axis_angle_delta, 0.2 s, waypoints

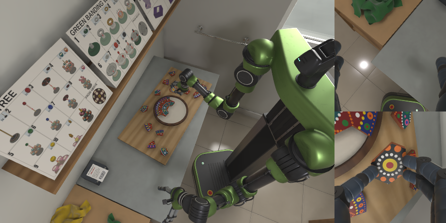R 374 -557 110, 41 -48 -78, 46 -63 63, 33, tips 0 -25 146, 12 24 147, -12 25 147. L 575 259 316, 57 4 -82, 7 -100 0, 126, tips 0 75 145, 12 -74 147, -12 -74 147. Base. Camera 579 374 1357, -8 -51 -86, -99 15 0

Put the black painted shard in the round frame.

right position: 0.9 2.3 -0.1; rotation: 0.46 -0.55 -0.70 19.3; gripper: 1.8; thumb: 0.0 0.9 -0.3; index: 0.0 -0.7 -0.2; middle: 0.0 -0.8 -0.2
left position: 0.0 0.0 0.0; rotation: -0.47 0.88 -0.06 0.1
base: 0.0 0.0 0.0
